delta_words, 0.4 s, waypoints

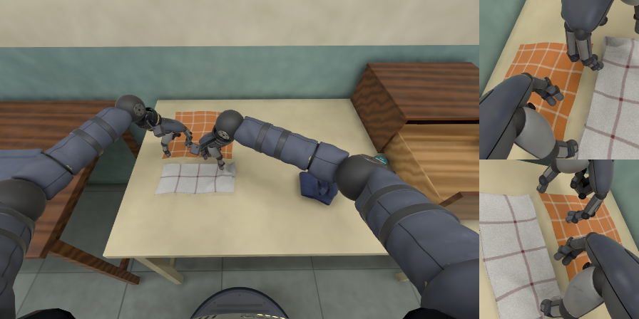R -87 579 437, 9 99 -11, -67 14 72, 61, tips 15 9 124, 24 85 126, 6 85 125, -10 40 66, -21 39 60. L -216 578 490, -6 99 -13, -71 -14 -69, 62, tips 15 -9 124, 23 -85 125, 6 -85 125, -10 -40 66, -22 -39 59. Base. Head 0 53. Camera 639, 0 79 61, 100 0 0

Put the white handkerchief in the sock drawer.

R left 26 up 3 near 34 tipaway 4 ccw 24 tipleft 3t500500500i500500500m500500500r500500500l501500499 L right 24 up 3 near 5 tipaway 2 cw 24 tipright 4 open 1t500500500i500500500m500500500l500500501 B500500500
